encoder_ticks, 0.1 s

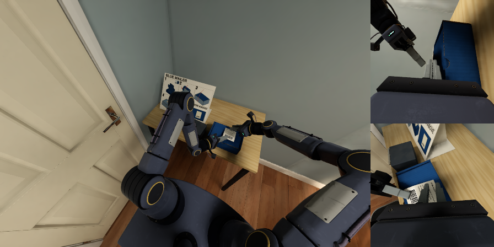R joints 18 60 30 83 0 27 103, 607 -30 132, 26 68 -68, 94 -35 0, 16. L joints -2 73 -3 111 -36 -77 74, 532 -7 103, 76 -64 -10, -7 7 -100, 0. Torso joints 576. Base. Camera 42 34 783, 55 28 -79, 45 -89 0
2253,2733,2389,2987,2044,2354,3217,16,2027,2876,2008,3316,1634,1170,2890,0,576,0,0,2048

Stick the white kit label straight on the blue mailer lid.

2259,2760,2387,2984,2042,2336,3199,16,2031,2887,2007,3307,1630,1167,2889,0,576,0,0,2048
